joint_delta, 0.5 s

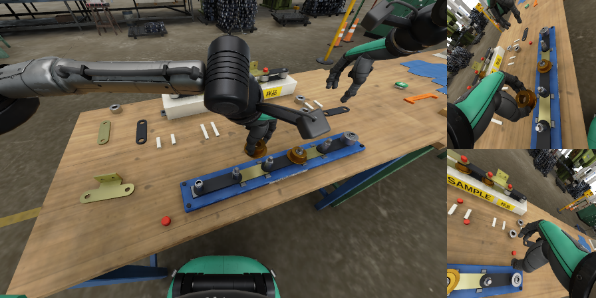R joints 73 67 -39 109 66 -86 32, 548 -316 177, 1 0 -100, 100 0 1, 53, tips 15 13 124, 24 81 125, 6 81 125, -10 40 66, -21 39 60. L joints 107 26 -87 122 66 -72 61, 405 -82 117, 1 0 -100, -78 63 -1, 34, tips 15 -21 124, 24 -70 125, 7 -71 125, -10 -43 56, -22 -42 51. Torso joints 199. Base. Head 0 40. Camera 162 0 390, 64 0 -77, 0 -100 0

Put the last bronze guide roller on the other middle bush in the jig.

R499501500501501501500501t500500500i500500500m500501500r500500500l500500500 L486402492434474498520485t501485496i499507499m500508498r500501500l500500500 B500500500
